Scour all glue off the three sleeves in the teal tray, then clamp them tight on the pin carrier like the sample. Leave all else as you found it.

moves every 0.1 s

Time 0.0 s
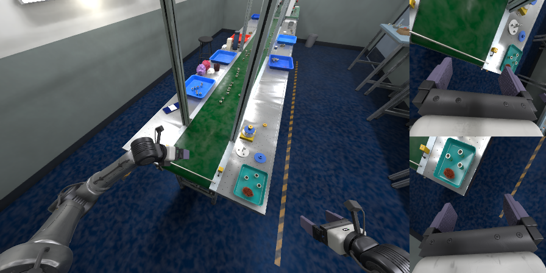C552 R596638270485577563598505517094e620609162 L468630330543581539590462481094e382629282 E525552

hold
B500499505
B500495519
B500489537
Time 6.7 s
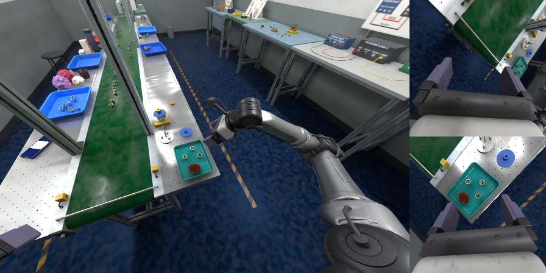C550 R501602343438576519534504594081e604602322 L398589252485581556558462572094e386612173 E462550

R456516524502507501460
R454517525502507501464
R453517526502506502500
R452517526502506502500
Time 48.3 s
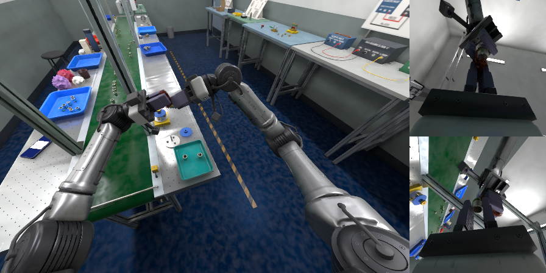C550 R473565344410539481486433427021e573601333 L469557343593468520477492597008e422584253 E462550

hold
R499500499479509495500 L502502499510495503500
R499500499456519490500 L503503496520491505500
R499500499446524489500 L503504493525489505500
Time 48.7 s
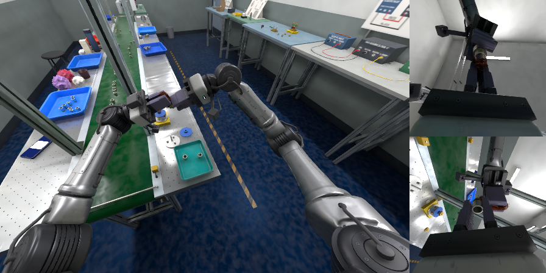C550 R473565344410540481469413463021e573600333 L470557341592469522470474592008e421586252 E462550

R499500500445524489500 L504505493525490505500
R500500500445524489500 L504505493525490505500
R500499501444524488500 L505506494525489506500
R499499501444524488500e500499500 L505507495525489506500
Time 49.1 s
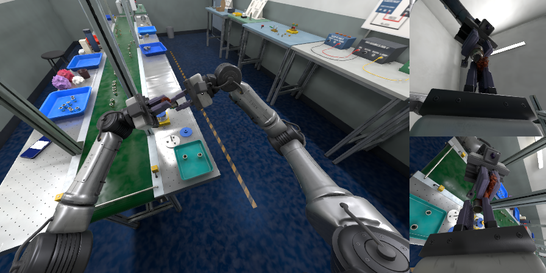C550 R473565344410540481456423546021e575598333 L470558339591467526459442571008e419593249 E462550

R498499502444525489500 L506508494525490506500
R498500500444525489500 L506507495525490505500
R499500500444525488500 L505508496524490505500
R500499500444524488500 L506509497524490506500
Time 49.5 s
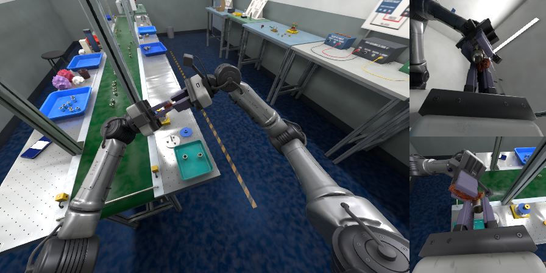C550 R473566344410540481475490596021e575598333 L472560337589464527456420540008e420599247 E462550

R499498501445525489500 L506509497525490506500
R498498501445525489500 L507511497525490506500
R499498500445525489500 L507510498524490506500
R499499500445524489500 L505509500524490506500
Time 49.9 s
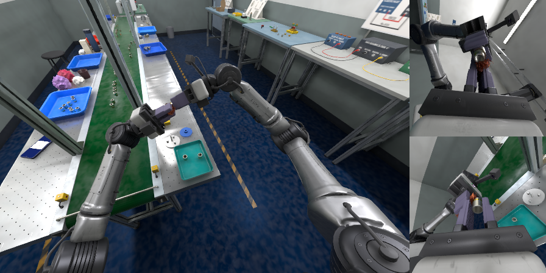C550 R473565344410540481512564576021e577596334 L473563336588462527460409503008e423606246 E462550

R499499500444524489500 L505510501525490506500
R499499499444524489500 L505510502525489506500
R499497499444525489500 L507512503524489506500
R499499499444524488500 L505509503525489506500
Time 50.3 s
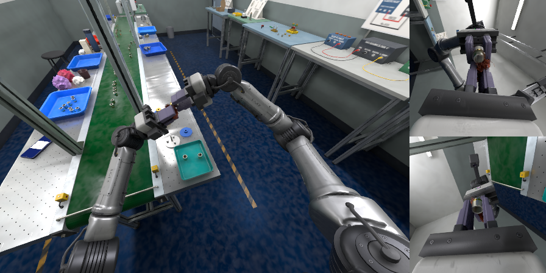C550 R473565344410539481540592499021e579593334 L475566337587459527469412465008e428610247 E462550

R499499499444524489500 L504509504525490506500
R498499499444524489500 L504509505524490506500
R498499499444524489500 L504510506524489506500
R498498498444524489500 L504510507524489506500
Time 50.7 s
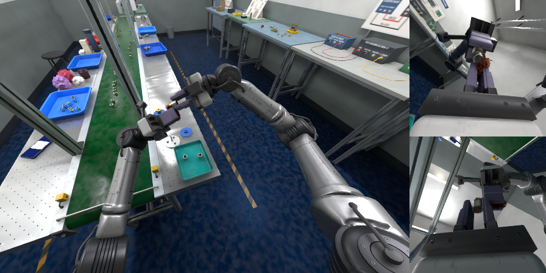C550 R473565344410539482538551423021e581591334 L475569338586456525483428432008e434613248 E462550

R499499498448522489500 L504509506523490505500
R500500498469513491500 L504509500515494503500
R499500498493503492500 L506511495
R498500498512494486500 L508507491501499501500
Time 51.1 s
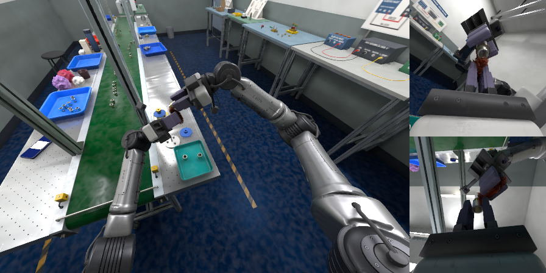C550 R473565344413545481529518406021e581588335 L477573338586455523491441420008e438615248 E462550

R498499499522489479500 L509501490
R499498501527484474500 L509497491
R499498501527481471500 L510495493
R499498500524480472500 L515489495
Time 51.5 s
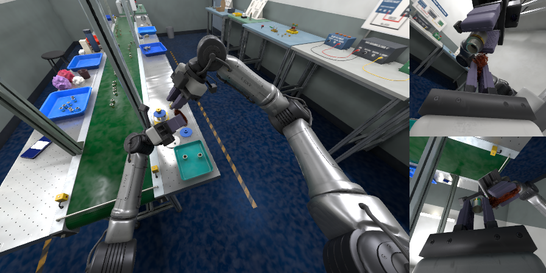C550 R472564344441580487560533427021e569574339 L481571334586455524491441420007e438619246 E462550

R499499500520480474500 L519485497
R500500500514484480500 L518485499
R500499500508490486500 L513489500
R500500500504495493500 L507494500
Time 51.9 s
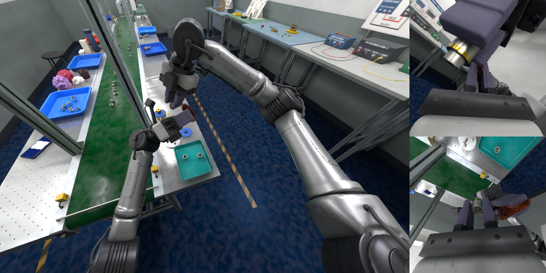C550 R472564344466594493581525447021e557564339 L488566334586455524491441420007e439618247 E462550

hold
hold
hold
R500500500507478502500e502495500
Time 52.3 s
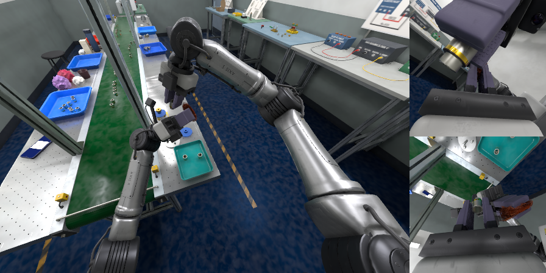C550 R472564344466594493583526450021e557564339 L488565334586455524491441420007e440617248 E462550

R500500500515456503500
R500499500519447504500
R500500500519447505500
R500500500519446505500
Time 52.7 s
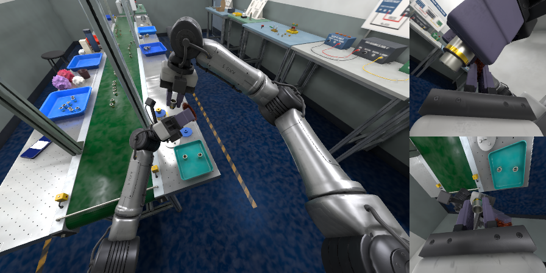C550 R472564344466594493590534528021e557563339 L488565334586455524491441420007e440617248 E462550

R500500500519446504500
R500500500520446504500
R500500500520446504500
R500500500519446504500
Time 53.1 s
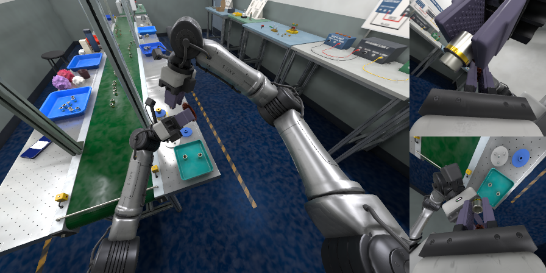C550 R472564344467594493539520590021e556564339 L488565334586455524491441420007e440617248 E462550

R500500500518449504500
R500500500511468503500
R500500500505487501500
hold
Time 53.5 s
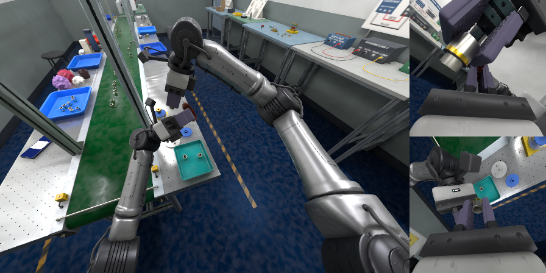C550 R472564344467594493500507600021e556564339 L488565334586455524491441420007e440617248 E462550

hold
R500499500507479502500
R500499500515457503500e504489500
R500500500519447504500
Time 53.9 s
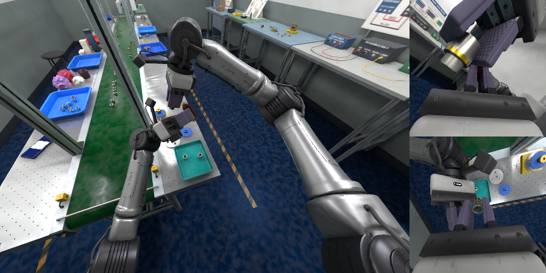C550 R472564344467594493462493592021e557564339 L488566334586455524491441420007e440618248 E462550

R500500500520446504500 L500500500
R500501500519446504500
R500500500519446504500
R500500500519446504500
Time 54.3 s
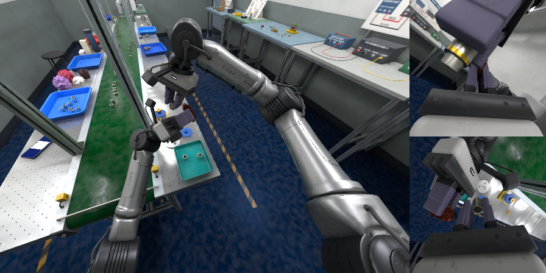C550 R472565344467594493411471534021e557563339 L488566334586455524491441420007e440618247 E462550

R500500500519445504500
R500500500519445504500
R500500500518450504500
R500500500512468502500
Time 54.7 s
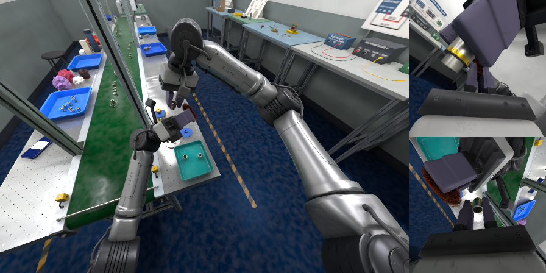C550 R472565344466594493416467458021e556564339 L488566334586455524491441420007e440618247 E462550

R500500500505488501500
R500499500501498500500
hold
R501500501 L498501499
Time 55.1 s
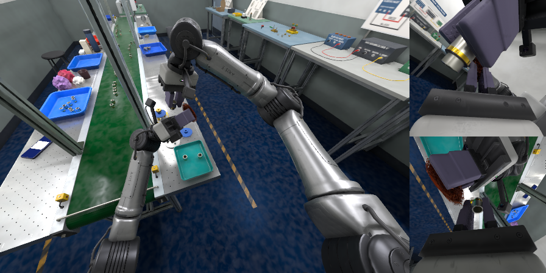C550 R472565344467594493418468453021e556564339 L488566334586455524491441420007e440618247 E462550

R508501504499504498500e509492500 L490504498
R513504509498508496500e514487500 L480508496499500500500
R506517514498511494500e507494500 L468510494495502499500
R494533517499513493500 L458510493489505497500
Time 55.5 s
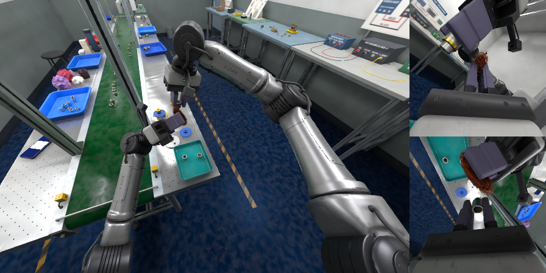C550 R475569348472596495411472464021e560561339 L478569332586455524489437423007e435619245 E462550

R485543519499514493500 L450508494481509496500
R483545520499514494500 L448503494475512495500
R484545521500513494500 L454500495474511495500
R485545521500513493500 L462501496477509495500
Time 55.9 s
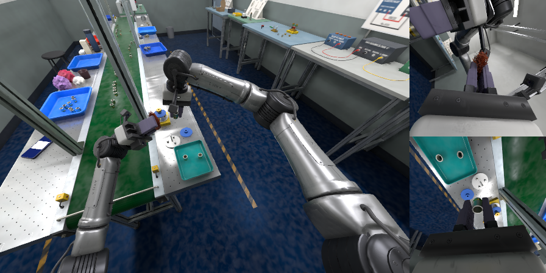C550 R468588357481598498403481483021e554567339 L458570329587458526474416451007e423615240 E462550

R485545520499514493500 L473501497483507496500
R485546520499514493500 L482501498489505497500
R485545520500514493500 L491500499
R485544520500514493500
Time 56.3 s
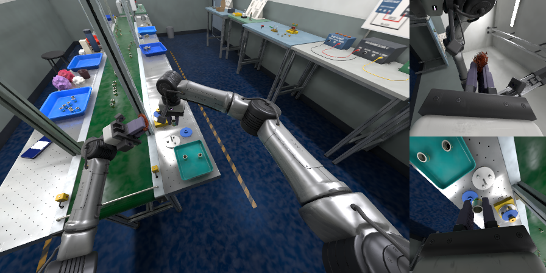C550 R462607365491600499400491503021e543573337 L452571329587459527469412465007e418612238 E462550

R485541520500513494500 L500499500500500500500
R486537520500512494500
R488529518501510495500
R491520514501507497500
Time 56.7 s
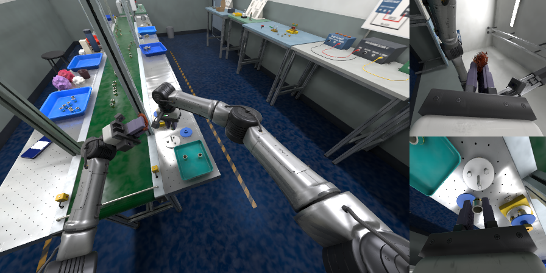C550 R457621373500600500402500519021e529577333 L452570329587459527469412465007e418612238 E462550

R496510508
hold
R500499500500500500500
hold
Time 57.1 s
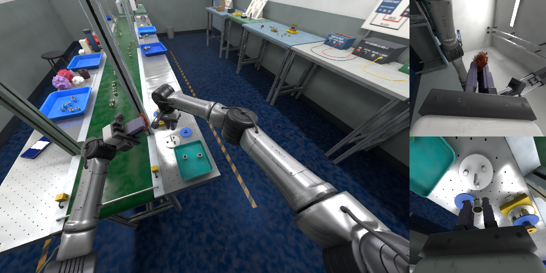C550 R456623374500600500402500521021e526578331 L452571329587459527469412465007e418612238 E462550

hold
L500500500
R500500500
R499505498501500500500
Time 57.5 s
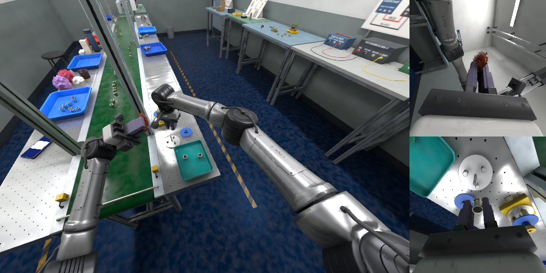C550 R456623374500600500402500521021e526578331 L452571329587459527469412465007e418612238 E462550

R498513495503500499500
R498519494504499499500
R498521495
R499519497501500500500
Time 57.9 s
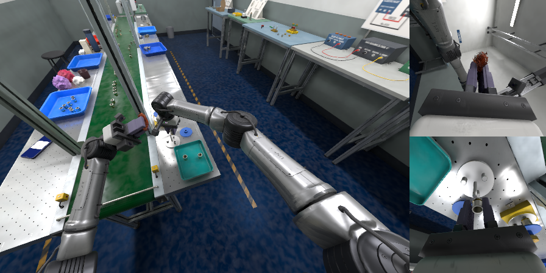C550 R455631372501600504402500520021e526581331 L452571329587459527469412465007e418612238 E462550

R500515499 L500500501
R500510500
R500509500
R500509500
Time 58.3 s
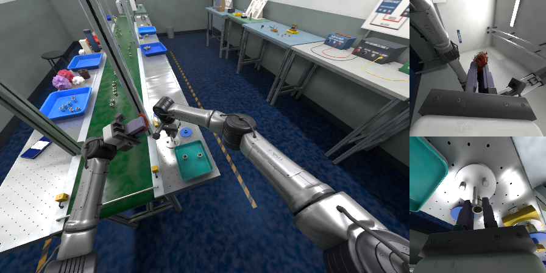C550 R455635372501600504402500520021e526584331 L452571329587459527469412465007e418612238 E462550

R500508500
R500506500
hold
hold
hold
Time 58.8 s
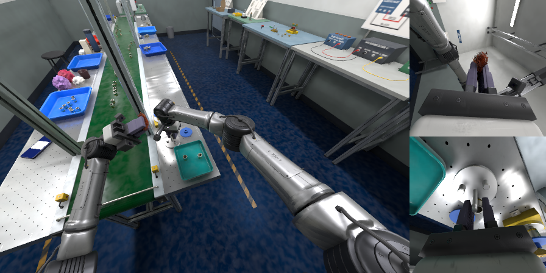C550 R455638372501600504402500520021e526585330 L452571329587459527469412465007e418612238 E462550

R500500500500500500510
hold
hold
hold
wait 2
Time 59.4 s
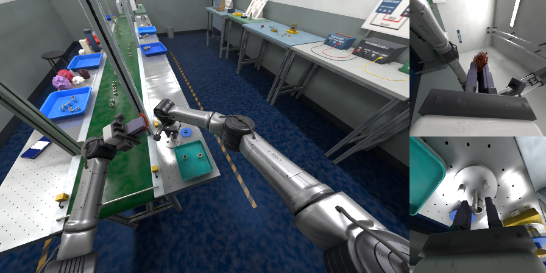C550 R455638372501600504402500520031e526585330 L452571329587459527469412465007e418612238 E462550

R500494500
R500482500
R503470498500503500507
R509462493500508500500
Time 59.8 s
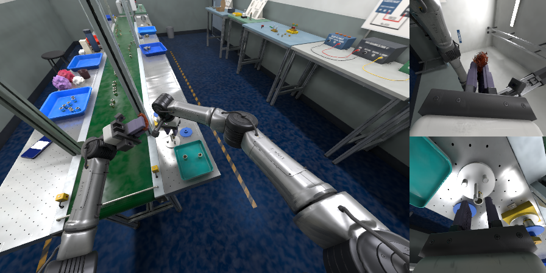C550 R456629371501600504403500523031e528582332 L452571329587459527469412465007e418612238 E462550

R521468485500517500500
R533483476499528501500
R541497470498535501500
R543502467498537501500
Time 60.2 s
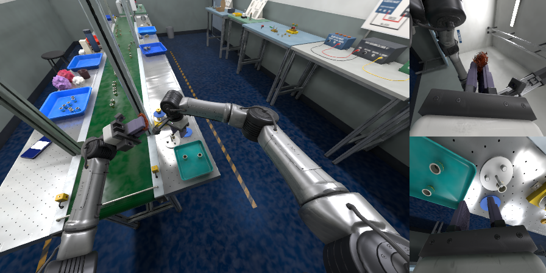C550 R469622361501600503420499560038e545581337 L452571329587459527469412465007e418612238 E462550

R542502467498537501500
R542502468498537501500
R540505469498533501500 L500500500
R538513471498526500500
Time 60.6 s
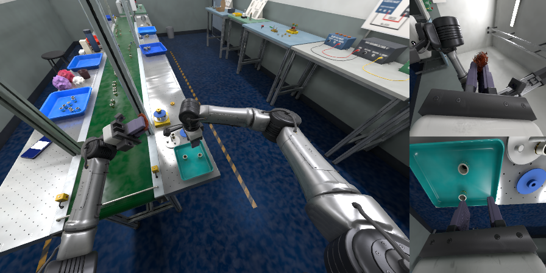C550 R486623348500600501458499591038e565584338 L452571329587459527469412465007e418612238 E462550

R530517476498517500500
R521518484498509500500
R511513491499503500500
hold
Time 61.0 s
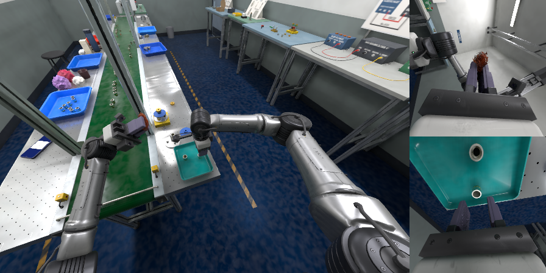C550 R494629341500600500469500595038e575587336 L452571329587459527469412465007e418612238 E462550

R501501499
hold
hold
R497509499
R494517498
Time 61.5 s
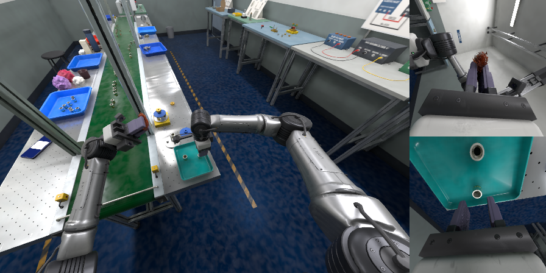C550 R494631341500600500469500595038e575588336 L452571329587459527469412465007e418612238 E462550

R495519498
R498516499
R499513500
R500510500
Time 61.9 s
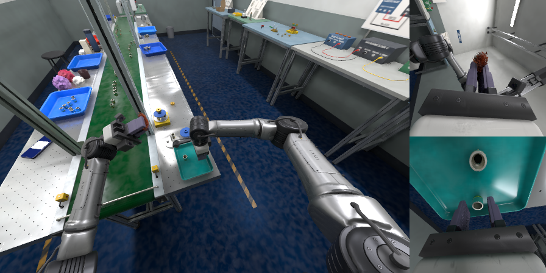C550 R492638341500600500469500595038e574591336 L452571329587459527469412465007e418612238 E462550

R500506500
hold
hold
R500500500500500500462
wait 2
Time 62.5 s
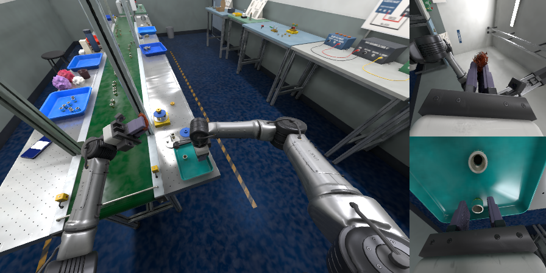C550 R492639341500600500468500595038e574592335 L452571329587459527469412465007e418612238 E462550

hold
hold
hold
hold
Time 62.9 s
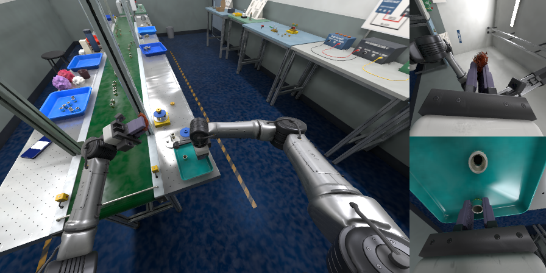C550 R492639341500600500468500595021e574592335 L452571329587459527469412465007e418612238 E462550

hold
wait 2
R500489500 L504498501495502499500
R500476500500500501500 L508495502489505498500
R498462501499500504500 L513492503482508496500
